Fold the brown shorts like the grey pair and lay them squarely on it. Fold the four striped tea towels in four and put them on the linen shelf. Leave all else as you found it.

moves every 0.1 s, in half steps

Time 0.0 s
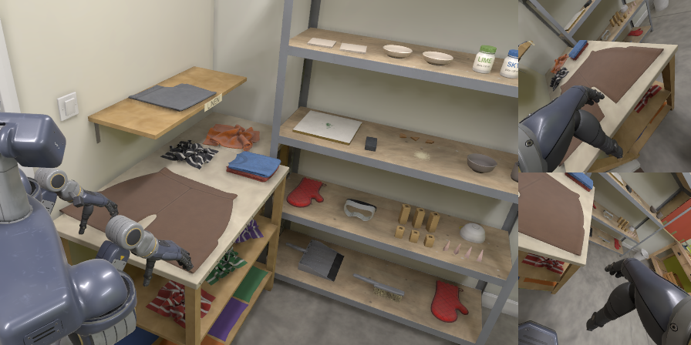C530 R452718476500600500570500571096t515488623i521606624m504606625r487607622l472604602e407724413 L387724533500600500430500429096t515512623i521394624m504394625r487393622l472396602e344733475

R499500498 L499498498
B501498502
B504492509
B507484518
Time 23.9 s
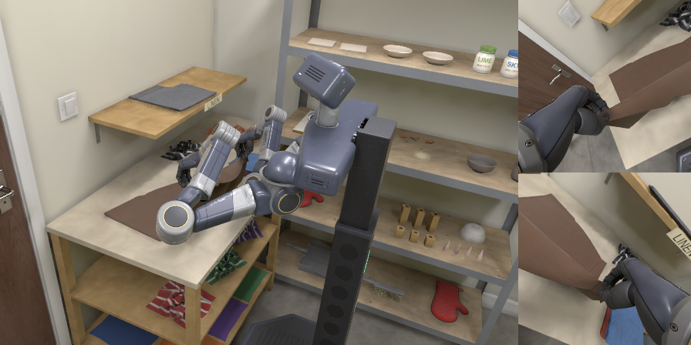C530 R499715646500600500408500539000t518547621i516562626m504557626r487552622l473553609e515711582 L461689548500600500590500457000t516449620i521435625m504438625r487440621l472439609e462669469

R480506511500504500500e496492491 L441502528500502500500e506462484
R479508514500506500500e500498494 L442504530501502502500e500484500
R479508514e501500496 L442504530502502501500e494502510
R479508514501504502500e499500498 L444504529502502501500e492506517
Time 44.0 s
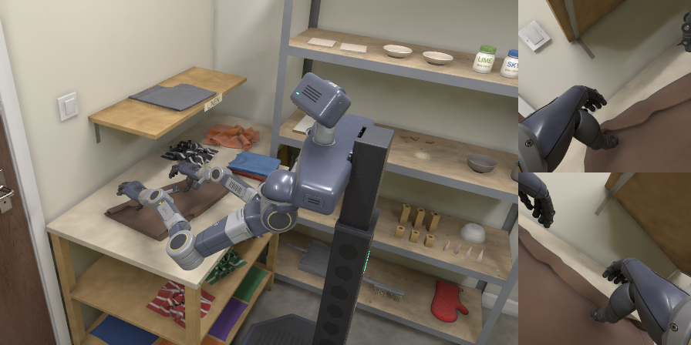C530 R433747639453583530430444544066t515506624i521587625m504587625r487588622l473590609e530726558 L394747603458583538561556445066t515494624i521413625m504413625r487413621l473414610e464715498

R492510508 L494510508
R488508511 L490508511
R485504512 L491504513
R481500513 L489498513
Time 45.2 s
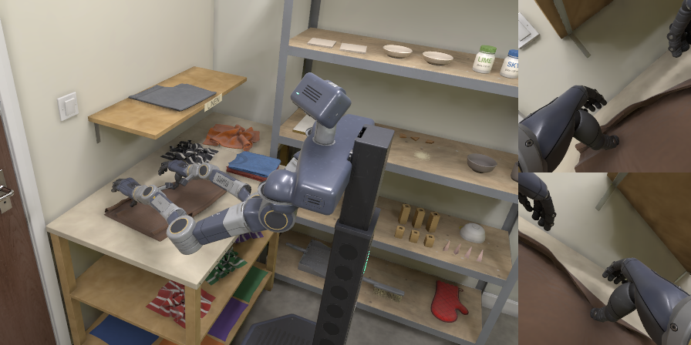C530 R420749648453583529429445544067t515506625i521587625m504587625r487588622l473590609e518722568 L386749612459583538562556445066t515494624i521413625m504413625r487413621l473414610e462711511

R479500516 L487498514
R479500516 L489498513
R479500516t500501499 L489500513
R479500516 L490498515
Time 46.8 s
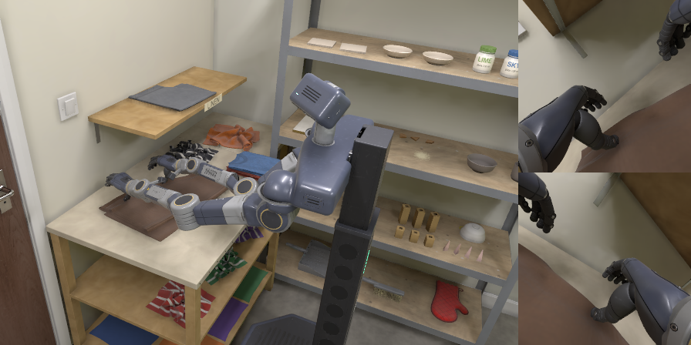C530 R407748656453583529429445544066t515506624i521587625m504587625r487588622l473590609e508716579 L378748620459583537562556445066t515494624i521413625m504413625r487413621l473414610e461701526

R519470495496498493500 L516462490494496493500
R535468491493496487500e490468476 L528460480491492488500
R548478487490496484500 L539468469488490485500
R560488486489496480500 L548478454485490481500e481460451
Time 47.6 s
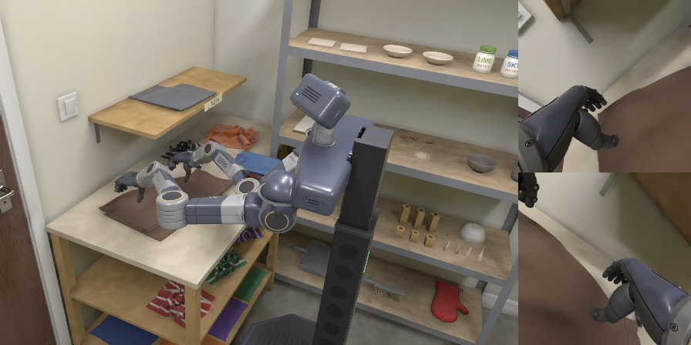C530 R433744650475596514416471545066t515506624i521587625m504587625r487588622l473590609e509710568 L396740601478596515581526447066t515494624i521413626m504413625r487413621l473414610e454686506

R577504486487496474500e495480489 L552500447485490475500
R573506485487496473500e493480496 L550506454485490475500e499480480
R569508486486496471500e490482503 L547512459485492475500e499486488
R558506491488496476500e491484504 L537512469489494480500e500494492
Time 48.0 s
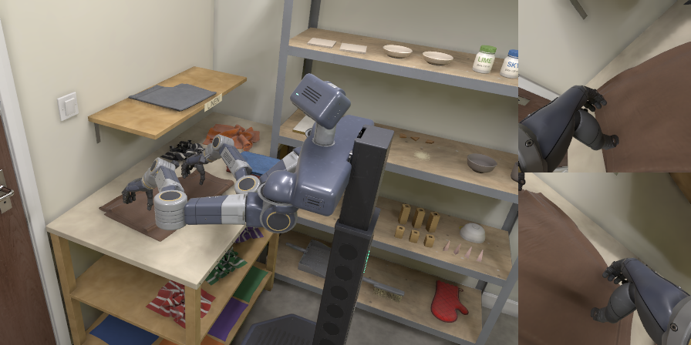C530 R449745646494600503411493545066t515506624i521587625m504587625r487588622l473590609e508706566 L407742590495600503587506451066t515494624i521413626m504413625r487413621l473414610e454681500

R542504495492498484500 L527512478492494486500e499498498
R522502496496498491500 L516506490e499500504
hold
hold
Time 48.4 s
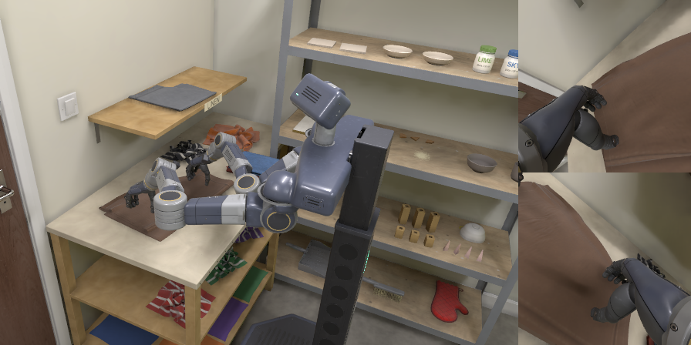C530 R453746645500600500410500544066t515506624i521587625m504587625r487588622l473590609e507704566 L409743588500600500588500453066t515494624i521413626m504413625r487413621l473414610e454681499

hold
R504502501 L504504501
R508506498 L506510500
R511510495 L508516500
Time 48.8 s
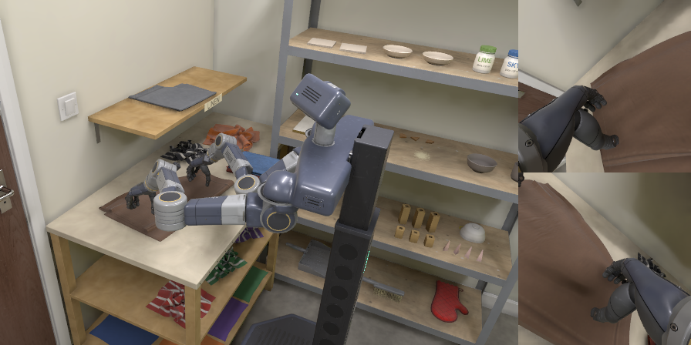C530 R454747645500600500410500544066t515506624i521587625m504587625r487588622l473590609e508705566 L410745588500600500588501453066t515494624i521413625m504413625r487413621l473414610e454682499

R514512496 L510518499
R514514496 L511520501
R514516496 L509520502
R512516497 L509522502
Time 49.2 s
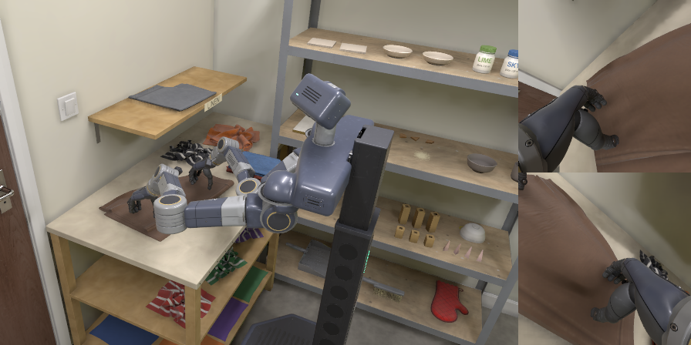C530 R457750644500600500410500544066t515506624i521587625m504587625r487588622l473590609e510707565 L412750588500600501588501453066t515494624i521413625m504413625r487413621l473414610e454684499

R509516496 L508522500
R507520496 L506522500
R506520498 L506522498
R510512497 L511512493e500504500
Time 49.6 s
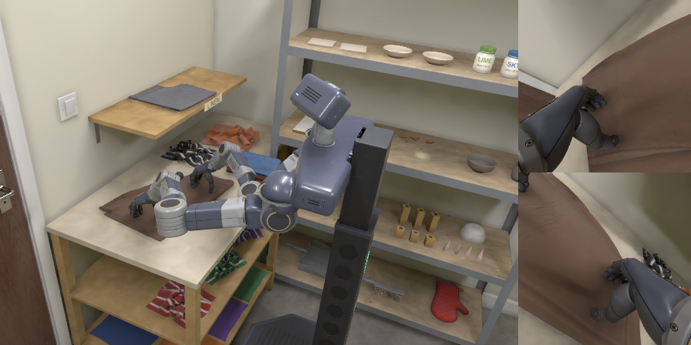C530 R458755644500600500410500544066t515506624i521587625m504587625r487588622l473590609e511710564 L413755588500600501588501453066t515493624i521413625m504412625r487413621l473414610e454688499

R515504494 L515502488e499492490
R518502491 L521500484e500496485
R518500491 L522500482t499501500i501500500
R519500493 L522500482m500501500
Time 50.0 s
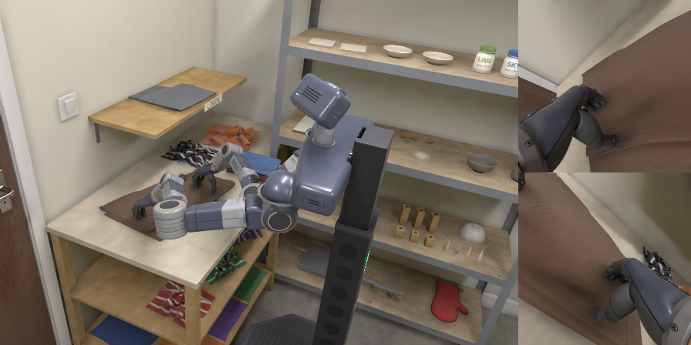C530 R461755642499600500410499544065t515507624i521587625m504588625r487588622l473590609e513711562 L417755585499600501588501453066t515493624i521413625m504412625r487413621l473414610e454686496

R519500493 L521502484
R518500491m500499500e504496491 L521500484t500502500
R518500491t500498500 L521500484m500502500
R516500492m500498500 L521500484
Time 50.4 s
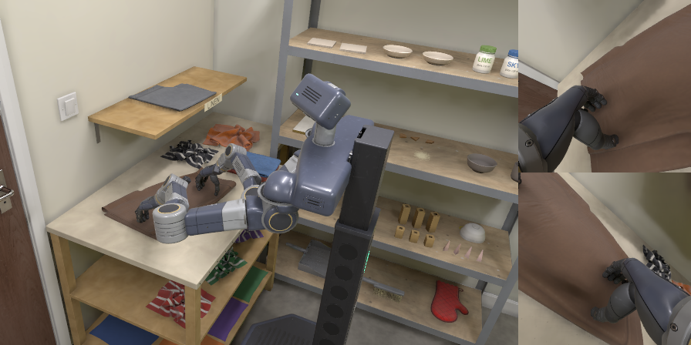C530 R464755640499600500410499544066t515507624i521587625m504588625r487588622l473590609e515711560 L420755581499600501588501453066t515493625i522412625m504412625r487413621l473414610e455687492

R516502492t500498501m500498501 L521500486
R514502492 L517500487i499500500
R513500495 L514500490
Rm500497500
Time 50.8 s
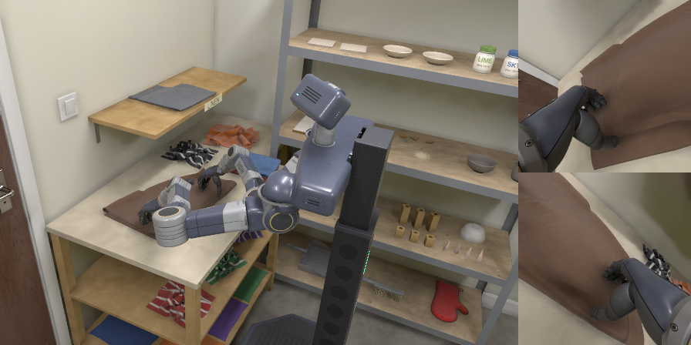C530 R467754639499600500410499544066t515507625i521587625m504588626r487588622l473590609e517712558 L424755579499600501588501453067t515495624i521412625m504412625r487413621l473414610e455687489

Rt500502499i500497500m500499499r500495500l500495500 Lt500499500
Rt501509499i500494500m500497499l500495500 Li500501500
Rt501516499i500490500m500495499r500495500l500496500
Rt501513499m500494500r500496500l499498499
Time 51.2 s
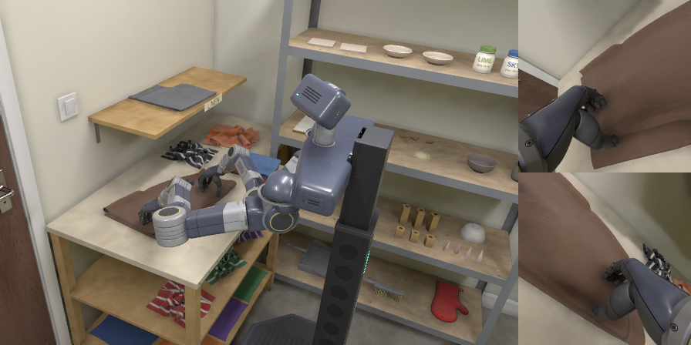C530 R467755639500600500410500544052t515516624i521581625m504586625r487583622l474582611e517712558 L424755579499600501588501453067t515494624i521412625m504412625r487413621l473413610e455687489

Rt500511499i500492500m500493500r500494500l499497498
Rt500508499i500493499m500492500r500492500l499494498
Rt500503500r500492500l500494499
Ri500496500m500495500r500493500l500495500
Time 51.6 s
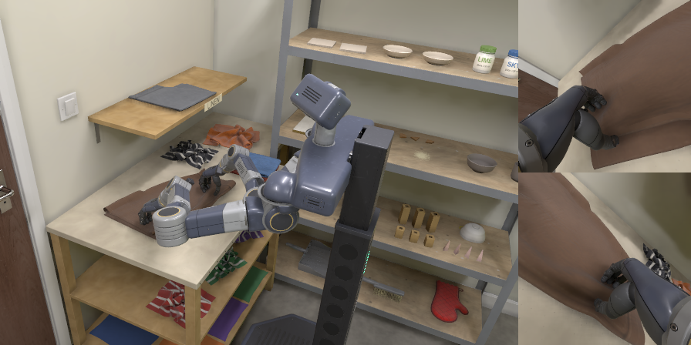C530 R467755639500600500410500544038t515523624i521573625m504578625r487574622l473576609e517712558 L424755579499600501588501453067t515494624i521412625m504413625r487413621l473413610e455687489

Rt500499500m500496500r500495500l500495500
Rt500498500r500496500
Ri500498500m500497500r500497500l500497500
Rl500498500 Li501501500
Ri500499500
Rr500499500
hold
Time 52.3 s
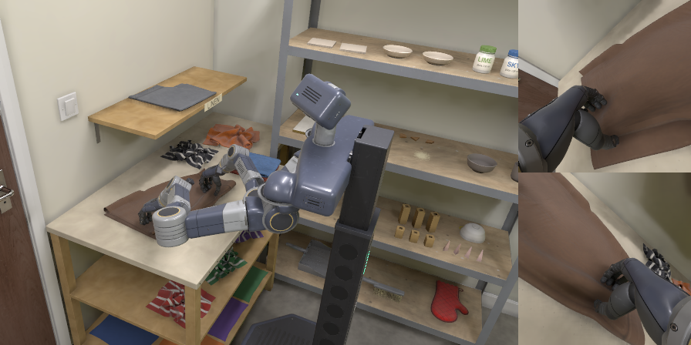C530 R467755639500600500410500544037t515521624i521572625m504575625r487568622l472570609e517712558 L424755579499600501588501453066t515494624i522413625m504413625r487413621l473413610e455687489

Rt500499501
Rl500499500
hold
Ri500499500m500499500r500499500 Li500501500
Rt500497500i500502500m500501500r500503500l500503501
R499500502t500490500i500509500m500508500r500512501l500512501 Li499501500
Rt500485500i500515500m500513500r500517501l500519500
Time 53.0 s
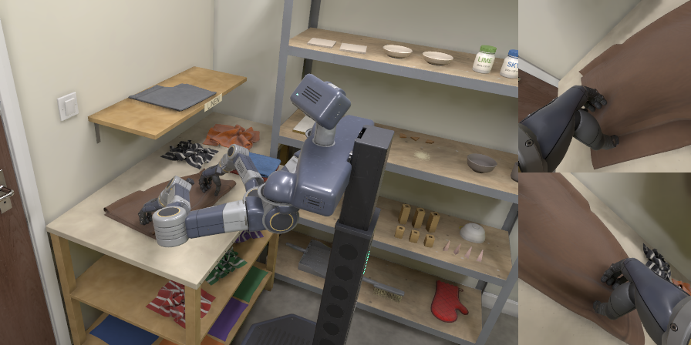C530 R466755639500600500410500544046t515516625i521577625m504578625r487575622l472577611e516712558 L424755579499600501588501453066t515494624i521413625m504413625r487413621l473413610e455687489

Rt500486500i500515500m500513500l501515499
Rt500489500i500512500m500510500r500511499
Rt500492499i500507499m500507500l500503499
R502500499m500504500r500503499 Lt500501500i500499500r500499500l499496499
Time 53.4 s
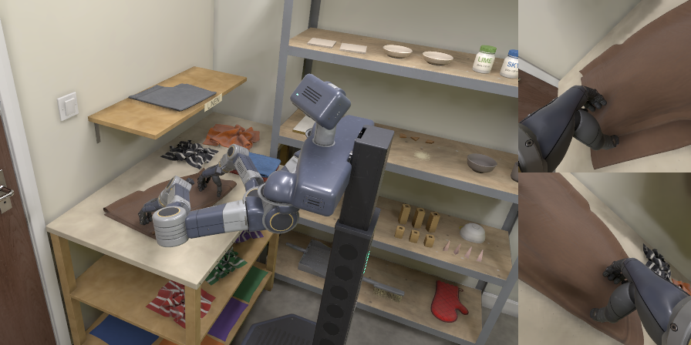C530 R466755639500600500410500544071t515504624i521591625m504590625r487588622l473588609e516712558 L424755579499600501588501453066t515494624i521413625m504413625r487413621l473413610e455687489

R502490499t499494499i500503499m500505500r500503500l500504499 L502490501t500502500i500498500m500499500r500498500l499495499
R504476499500498500500i500500501 L502476501499502498500i500497500e498482501
R506464498500494500500t500498500i500499501m500501500l500503499 L503466503499508498500i500498500m500498500r500498500e498472499
R508460498500486500500t500503501i500497501m500497501 L505464505500514500500
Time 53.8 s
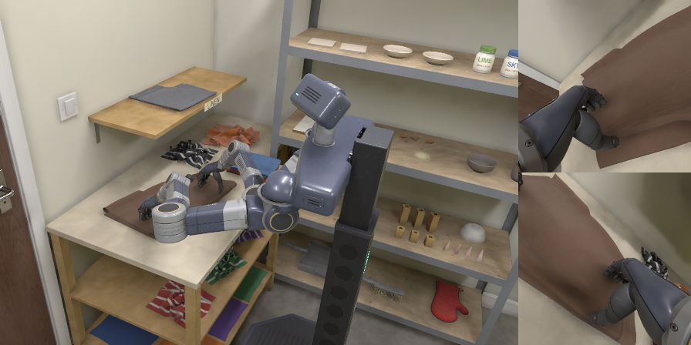C530 R467749639500600500409500540077t515500624i521591626m504593625r487590622l473592608e515710558 L424750579500600500586500449070t515495624i521411625m504411625r487410621l472410609e455684488

R509466494501478502500i500498500m500496500 L508468508501520502500
R507474488499472502500 L509476512501526502500
R507484488499478502500t500502500 L507486513500522500500
L503494505
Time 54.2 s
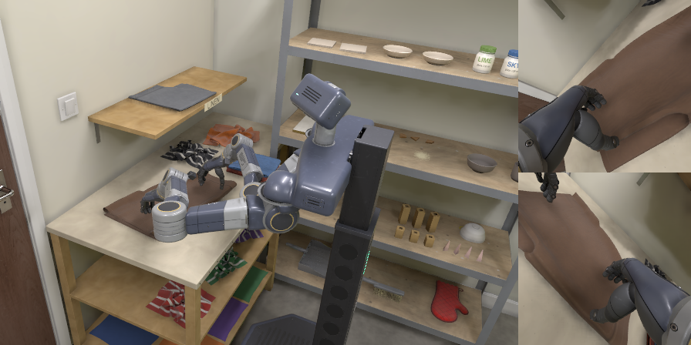C530 R468744636498600500403498525071t515504625i521590625m504590625r487590622l472592608e513709561 L425745581500600500577500437070t515496624i521411625m504411625r487410621l472410609e455681487

L502498501500502500500
hold
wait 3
L504502499
hold
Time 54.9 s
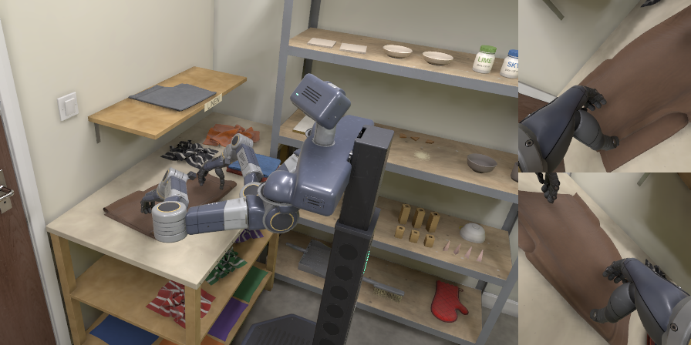C530 R468744636498600500403499525070t515504624i521590625m504590625r487590622l472592608e513709561 L425746581500600500577500437070t515496624i521411625m504411625r487410621l472410609e455681486

hold
R502496499500498500500t500501500m500499500l500499500 L502498501500502500500t500499500i500501500m500501500r500501500l500499500
R505492488501486502500t500509500i500491500m500491500r500491500l500491501e496494501 L508492508500514500500t500491500i500509500m500509500r500510500l500508500
R508486477501474502500t500512500i500488500m500488500r500489500l500488501 L513488517500526500500t500488500i500512500m500512500r500512500l500510500
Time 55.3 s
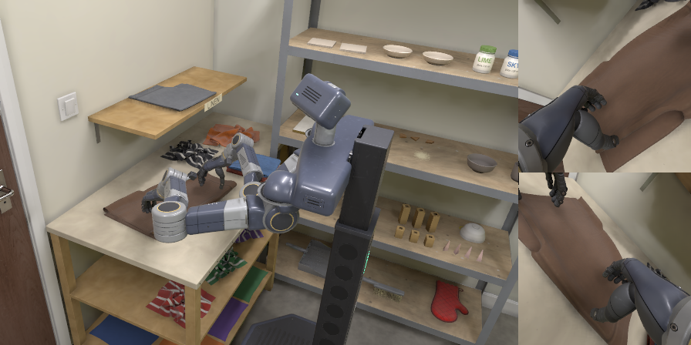C530 R468743634498600500402498518062t515508624i521585626m504585625r487586622l473587609e513708561 L426745582500600500572500431061t515492625i521415625m504415625r487415621l473415610e455681486

R510484468501470502500t500511500i500489500m500489500r500489500l500493500 L516488523500530500500t500498500i500502500m500503500r500506500l500504500
R512486466501468502500t500508500i500497500m500498500l500496500 L519488524500532500500t500490499i500504499m500502499r500505500l500503500e498498509
R509490464499468502500t500501500i500498500m500498500r500497500l500498500 L519490524500532500500t500499500i500503500m500503500e498498509
R509492463499470502500t500505499i500495499m500498499 L519492524501530502500t500497500e497502513
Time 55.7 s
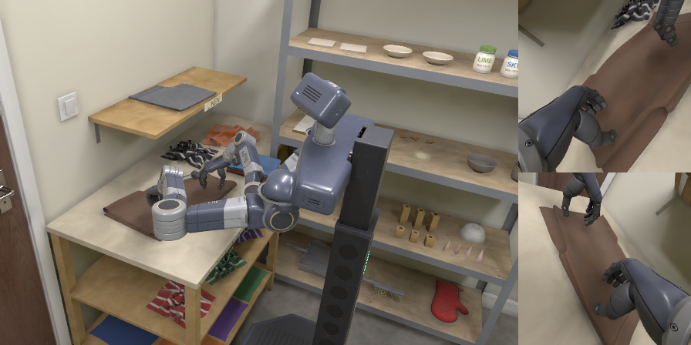C530 R470741627496600500400496494046t515517625i521578625m504579625r487578622l473580609e513708561 L430743587500600500554500416048t515484624i521421625m504421625r487422621l472420610e455680488

R507492463499470502500t501517497i500488498m500493499 L519494526501530502500t500492499i500505500m500503500e497506513
R505492464499468502500t500504500i500498500m500499500 L519494526500532500500t501478496i500511499m500505499
R504496468499468502500t500495501i500504501m500501501 L517496525500532500500t500496500i500503500m500502500
R503498470501468502500e499498502 L517498525500532500500t500507501i500497500m500500501
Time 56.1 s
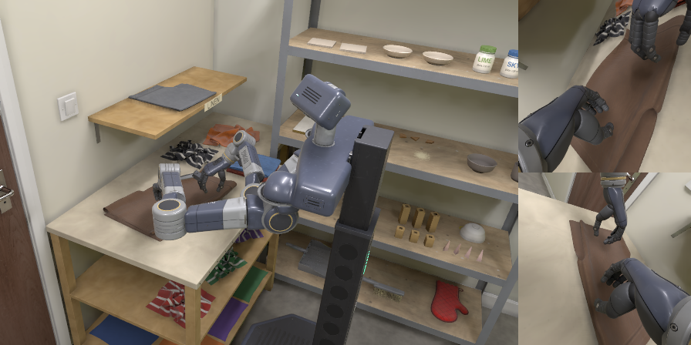C530 R471740619495600498405495470040t515521624i521575625m504576625r487578622l473579609e514710561 L433742593500600500532500405031t515472623i521429625m504425625r487423621l472420610e455683491

R503500470499470502500i500503500 L516500523500530500500m500498501
R501500471497470503500t500498500 L516500523498530501500
R501500471499468502500 L514502523498532501500
R499500471499468502500 L515502525498532501500
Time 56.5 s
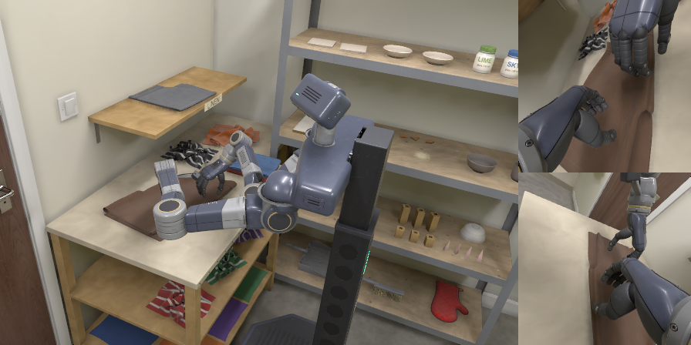C530 R470740612494600496415493448045t515517625i521576625m504577625r487578622l473579609e513710561 L436743598500600499509499400045t515483624i521423625m504423626r487423621l472420610e454687496

R499502471498470501500 L515502525498532501500
R499504473498470501500 L517502525498532501500e500510539
R499504471499470502500e495496503 L515504525498530501500e503508543
R496504470499470502500e488474495 L515504527500530500500e503510543
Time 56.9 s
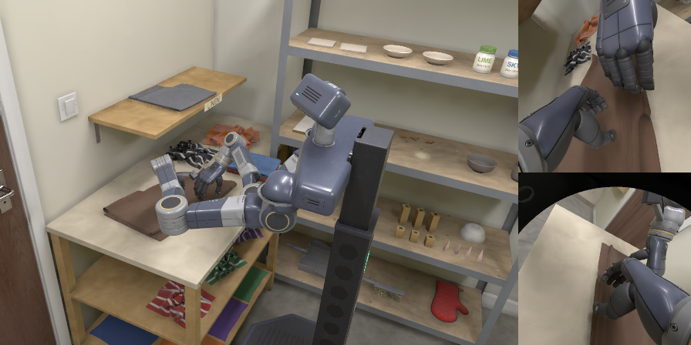C530 R469741606494600494429492430045t515517625i521576625m504577625r487578622l473579609e513711562 L439744604499600498485498401045t515483624i521423625m504423626r487423621l472420610e454689504

R494506469497468503500e484456488 L515506527500532500500
R494506470497470503500e485456491 L515506525498530501500
R496506476499476502500e489468497 L514506521498524501500
R498506484500482500500e493482498 L510504516500518500500
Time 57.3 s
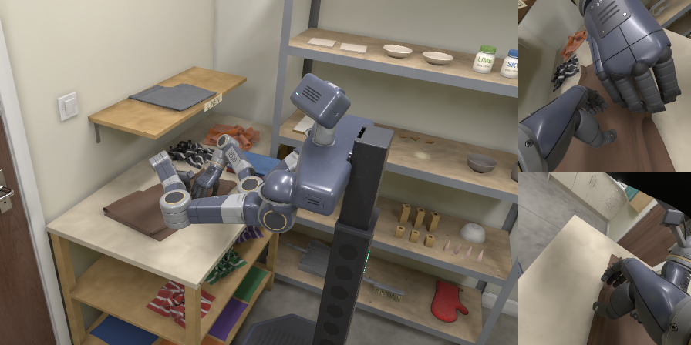C530 R468742600494599491446489417045t515517625i521576625m504577625r487578622l473579609e511703560 L442745609499600497465497407045t515483624i521423625m504423626r487423621l472420610e455691514

R500502492500490500500e494490502
L502500501
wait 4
L502498499
L500498500
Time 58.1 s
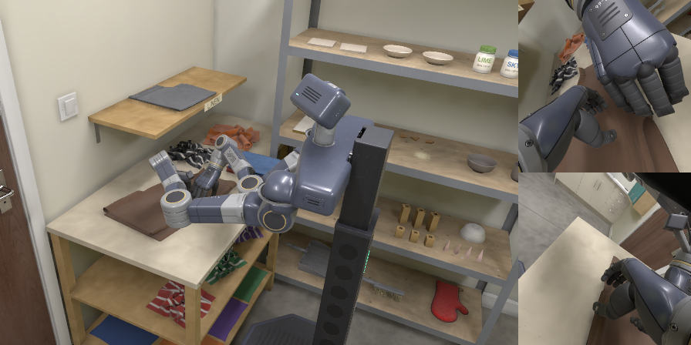C530 R468743599494599491448489415045t515517625i521576625m504577625r487578622l473579609e510701560 L442745609499600497463497407045t515483624i521423625m504423626r487423621l472420610e456691515

hold
L502498499
hold
hold
B500497500
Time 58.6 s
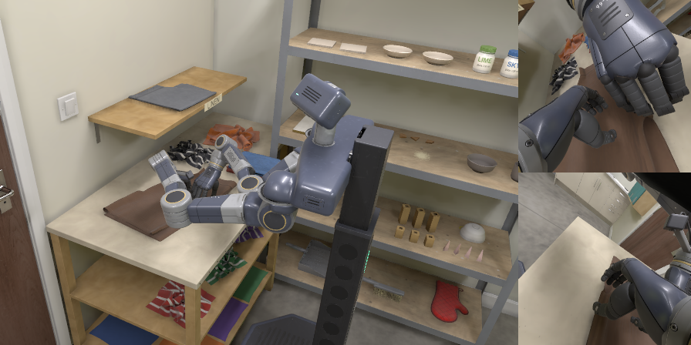C530 R468743599495599491448490415045t515517625i521576625m504577625r487578622l473579609e510701560 L441745609499600497463497407045t515483624i521423625m504423626r487423621l472420610e456691516

B500488500
B501475500
B501462500
B501452499
